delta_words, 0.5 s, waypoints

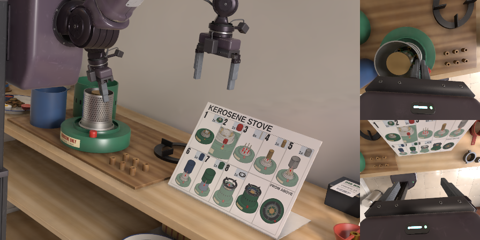R 131 304 1404, 0 100 0, 73 0 -69, 110. L -209 507 1814, 23 96 13, 53 -1 -85, 3. Base. Camera 703, 4 29 96, 99 -12 0

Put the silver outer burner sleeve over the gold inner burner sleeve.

R right 0 L up 2 tipaway 0 open 11 B500500500
